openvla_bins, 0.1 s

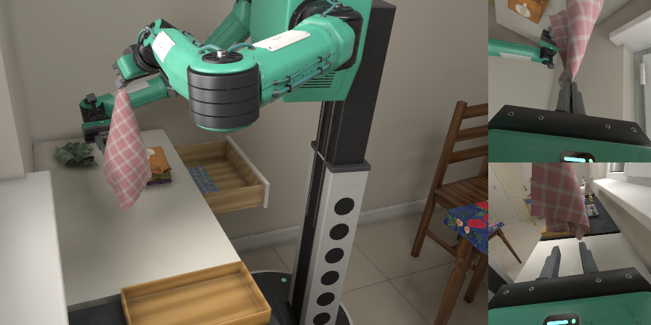R -379 -38 1350, 47 59 -65, -87 19 -46, 33. L -295 -193 1136, -63 30 72, -62 36 -69, 2. Base. Camera 1633, 7 -87 -49

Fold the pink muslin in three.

126 130 126 127 122 124 76 128 128 128 128 135 132 0 128 128 128
